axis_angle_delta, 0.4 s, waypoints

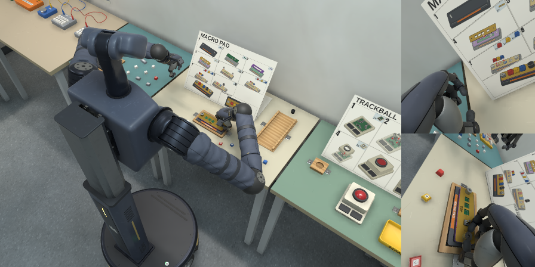R 451 -152 20, 0 0 -100, 35 94 0, 7, tips 17 31 107, 18 62 108, 7 43 71, -10 39 63, -21 39 57. L 537 189 113, 1 0 -100, -99 -15 -1, 17, tips 17 -24 106, 17 -70 108, 6 -43 74, -10 -40 66, -21 -39 59. Base. Camera -413 -671 1236, 50 37 -78, 59 -80 -1

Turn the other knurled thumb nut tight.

right position: -0.1 0.0 -0.1; rotation: -0.02 0.01 -1.00 26.4; gripper: 0.0; thumb: 0.2 1.2 -0.6; index: 0.2 -1.1 -0.6; middle: -0.1 0.1 0.1; ring: 0.0 0.1 0.0; little: 0.0 0.1 0.0
left position: 0.0 0.0 0.0; thumb: 0.0 0.0 0.0; index: 0.0 -0.1 0.0; middle: 0.0 0.0 0.0; ring: 0.0 0.0 0.0; little: 0.0 0.0 0.0
base: 0.0 0.0 0.0
